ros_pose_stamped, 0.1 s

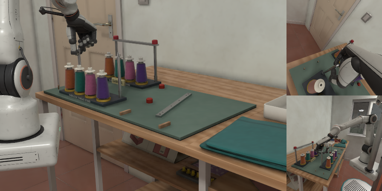R 271 552 168, 0 -1 -100, 46 89 -1, 4, tips 24 48 155, 25 85 156, 9 61 105, -14 57 94, -30 56 85. Base. Camera 281 -1173 466, 15 95 -28, 99 -17 -3
pose: {position: {x: 0.2713, y: 0.5516, z: 0.1682}, orientation: {x: 0.235, y: 0.972, z: -0.005, w: 0.001}}
gripper: {position: 0.0043}
thumb: {thumb_x: 0.0242, thumb_y: 0.0477, thumb_z: 0.1549}
index: {index_x: 0.0252, index_y: 0.0854, index_z: 0.1561}
middle: {middle_x: 0.0091, middle_y: 0.0612, middle_z: 0.1051}
ring: {ring_x: -0.0141, ring_y: 0.0570, ring_z: 0.0935}
little: {little_x: -0.0298, little_y: 0.0556, little_z: 0.0847}
base: {forward: 0.0000, left: 0.0000, turn_left: 0.000}

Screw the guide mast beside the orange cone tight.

pose: {position: {x: 0.2723, y: 0.5517, z: 0.1684}, orientation: {x: 0.145, y: 0.989, z: -0.001, w: 0.001}}
gripper: {position: 0.0046}
thumb: {thumb_x: 0.0245, thumb_y: 0.0473, thumb_z: 0.1549}
index: {index_x: 0.0250, index_y: 0.0849, index_z: 0.1559}
middle: {middle_x: 0.0089, middle_y: 0.0614, middle_z: 0.1055}
ring: {ring_x: -0.0138, ring_y: 0.0568, ring_z: 0.0932}
little: {little_x: -0.0294, little_y: 0.0549, little_z: 0.0840}
base: {forward: 0.0001, left: 0.0000, turn_left: 0.000}
